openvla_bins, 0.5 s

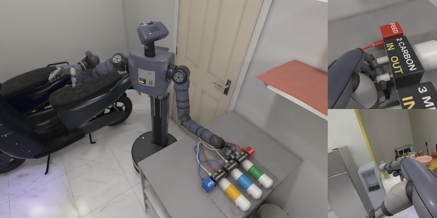R -544 -144 981, -16 92 -36, -93 -26 -25, 96, tips 15 -12 123, 21 106 124, 4 106 125, -13 107 122, -28 104 102. L 445 318 1196, 27 88 39, -73 45 -51, 2, tips 17 -34 106, 18 -58 107, 7 -44 64, -10 -42 57, -22 -42 52. Camera 1058, 1 -74 -67

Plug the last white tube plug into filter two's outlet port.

128 128 128 128 128 128 255 128 128 128 128 128 128 128 128 128 128 128 128 128 128 128 133 132 123 129 116 118 0 129 121 122 130 134 123 128 128 128 128 127 127 128 128 127
